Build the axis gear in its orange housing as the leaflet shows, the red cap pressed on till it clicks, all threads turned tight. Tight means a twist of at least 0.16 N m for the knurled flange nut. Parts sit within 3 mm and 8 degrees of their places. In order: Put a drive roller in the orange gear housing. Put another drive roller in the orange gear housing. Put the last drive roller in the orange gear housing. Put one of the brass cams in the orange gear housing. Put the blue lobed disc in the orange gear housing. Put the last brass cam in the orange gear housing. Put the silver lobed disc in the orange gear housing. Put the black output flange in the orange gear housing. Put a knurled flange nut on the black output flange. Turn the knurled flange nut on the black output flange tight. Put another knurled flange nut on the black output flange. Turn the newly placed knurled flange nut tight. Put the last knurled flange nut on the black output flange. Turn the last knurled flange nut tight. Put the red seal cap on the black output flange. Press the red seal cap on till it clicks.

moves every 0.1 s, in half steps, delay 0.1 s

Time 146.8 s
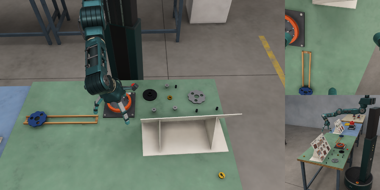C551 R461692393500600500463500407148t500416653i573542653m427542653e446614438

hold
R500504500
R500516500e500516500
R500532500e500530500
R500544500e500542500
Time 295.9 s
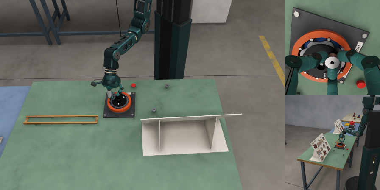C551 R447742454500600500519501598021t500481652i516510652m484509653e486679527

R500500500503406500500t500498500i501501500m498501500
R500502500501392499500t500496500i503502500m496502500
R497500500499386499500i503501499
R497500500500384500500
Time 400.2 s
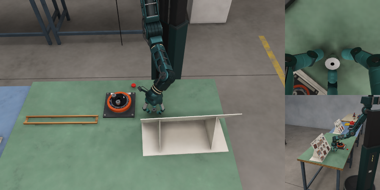C551 R503756437500600500591500542036t500474652i523513653m477513652e503673503

Rt500505500i496497500m504498500
Rt500505500i495497500m504498500
Rt500505500i495497500m504498500
Rt500505500i495497500m504498500
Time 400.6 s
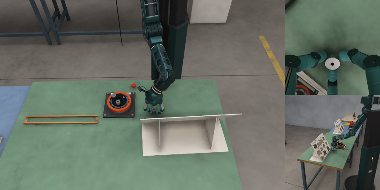C551 R503756437500600500591500542025t500480652i518510653m481511652e503673503

Rt500501500i498499500m504498500
Rt500502499i497498498m503499499
Rt500505497i492496495m506496496
Rt500509496i488493494m510494495
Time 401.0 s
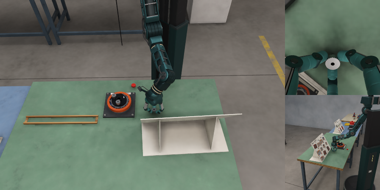C551 R503756437500600500591500542021t500482653i516509653m483510653e503673503

Rm510494495
R500500500i490494495
hold
hold
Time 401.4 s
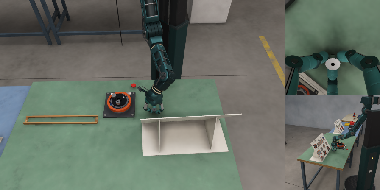C551 R503756437500600500591500542019t500483652i515509652m484509652e503673503

R500478500
R500456500
R499442501
R492436503500504500500
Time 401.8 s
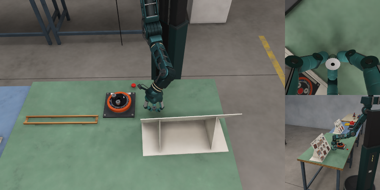C551 R503750437500600500591501542019t500483652i515509652m484509652e502674505

R458440506500516500500
R419452513501530499500
R393468517501540499500
R377478522500546500500
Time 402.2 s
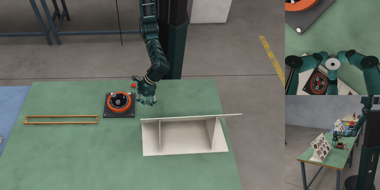C551 R491738439500600499596500527019t500483652i515509652m484509652e499676509

R373484523501550501500
R378484523501550501500
R394484519501544501500
R412488517501536501500
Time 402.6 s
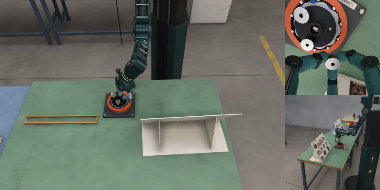C551 R464735444501600500600499491019t500483652i515509652m484509652e490676508

R436490510499526501500
R459494507499518501500
R480496503
R496498501501502501500
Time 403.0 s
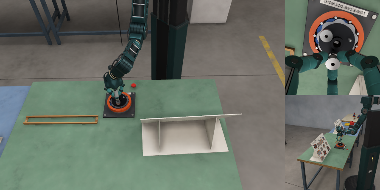C551 R452733446500600499596499473019t500483652i515509652m484509652e485674506

hold
hold
B499500500
B491500500
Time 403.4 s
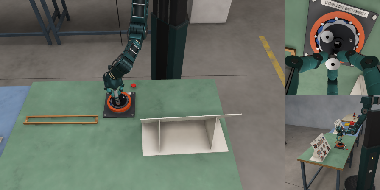C551 R452733446500600500596500473019t500483652i515509652m484509652e484674505

B478500500
B469500499
B471500499
B483500499
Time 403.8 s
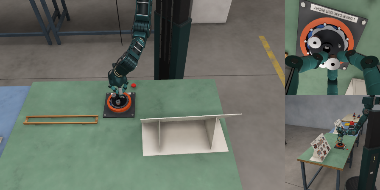C551 R459733452500600500596500473019t500483652i515509652m484509652e490674510

hold
hold
hold
hold
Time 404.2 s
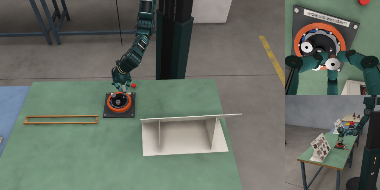C551 R461733454500600500596500473019t500483652i515509652m484509652e494674514

hold
hold
hold
hold
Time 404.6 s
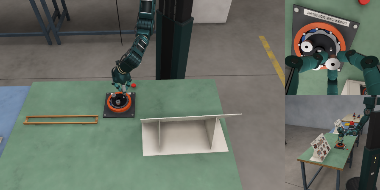C551 R462732454500600500596500473019t500483652i515509652m484509652e493674513

Ri490493495
hold
R499510499
R496522496
